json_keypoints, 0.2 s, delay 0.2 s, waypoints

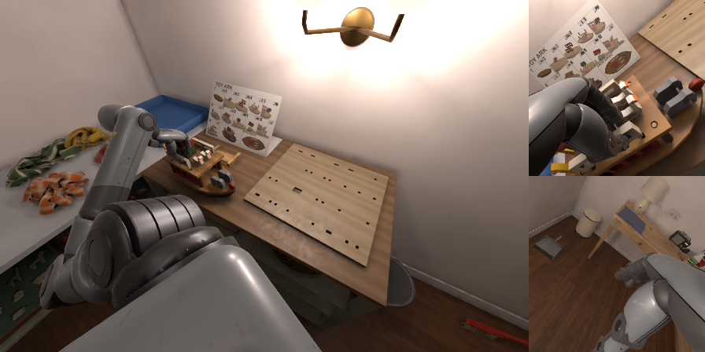R 422 -437 340, 0 0 -100, 36 -93 0, 96, tips 17 -13 122, 29 106 123, 6 107 125, -18 107 121. L 185 632 193, 0 0 -100, -94 -34 0, 7, tips 16 -34 123, 24 -57 125, 6 -57 125, -13 -42 57. Base. Head 52 46. Camera 100 63 614, 43 55 -72, 78 -62 0
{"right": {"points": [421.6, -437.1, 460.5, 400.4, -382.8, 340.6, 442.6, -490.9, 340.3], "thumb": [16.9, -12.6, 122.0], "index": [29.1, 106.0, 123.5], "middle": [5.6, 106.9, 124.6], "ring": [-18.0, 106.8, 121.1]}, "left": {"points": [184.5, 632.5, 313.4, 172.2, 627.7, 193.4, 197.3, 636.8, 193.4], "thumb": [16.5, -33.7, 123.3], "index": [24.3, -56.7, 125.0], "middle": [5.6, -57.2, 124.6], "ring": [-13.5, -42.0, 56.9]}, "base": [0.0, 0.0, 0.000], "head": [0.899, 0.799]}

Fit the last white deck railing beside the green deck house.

{"right": {"points": [421.5, -436.6, 460.5, 400.3, -382.9, 340.4, 442.6, -490.9, 340.6], "thumb": [16.8, -12.6, 122.0]}, "left": {"points": [186.1, 633.7, 305.7, 176.2, 629.4, 185.8, 195.1, 636.0, 185.7], "thumb": [19.8, -51.7, 117.3], "index": [23.4, -45.2, 120.5], "middle": [5.6, -50.0, 120.8], "ring": [-13.4, -42.5, 56.4]}, "base": [0.0, 0.1, -0.001]}
